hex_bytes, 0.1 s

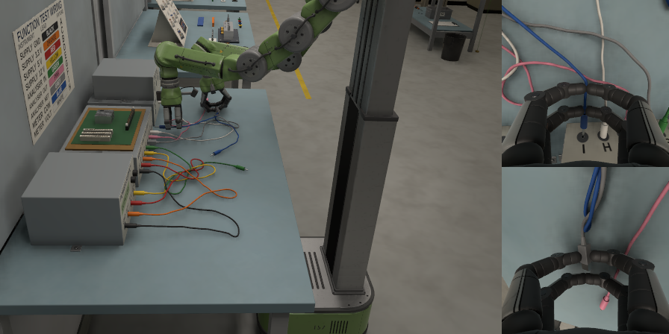R -95 775 1837, 20 97 12, -96 22 -15, 10, tips 18 -12 130, 18 14 131, -18 5 130, -18 -5 130. L -228 747 1580, 8 99 -9, 7 -9 -99, 0, tips 18 8 132, 18 -6 133, -18 -9 131, -18 8 131. Base. Camera 781, 2 49 87, 100 -5 0

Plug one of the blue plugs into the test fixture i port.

800800800800800800FFF8017F880C8008008008008008008008008007C27F78168047F37F2FFF800800800800800800800800800800800800800800800
